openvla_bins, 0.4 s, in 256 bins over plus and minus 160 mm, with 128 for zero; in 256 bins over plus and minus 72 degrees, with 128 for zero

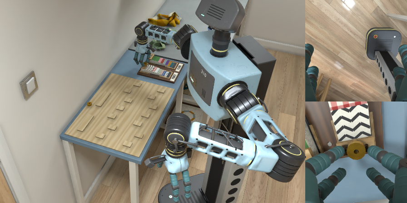R -60 -239 2087, -2 74 67, -52 57 -64, 31, tips 18 -23 131, 19 23 131, -19 23 131, -19 -23 131. L 63 237 1068, -1 74 67, -35 -63 69, 112, tips 19 66 131, 19 -66 131, -19 -66 131, -19 66 131. Base. Camera 1288, 2 -74 -67

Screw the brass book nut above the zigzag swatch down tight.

129 136 121 130 68 75 54 128 132 128 128 123 128 128 125 128 128 131 128 128 128 128 128 128 128 255 128 128 128 128 128 128 128 128 128 128 128 128 128 128 128
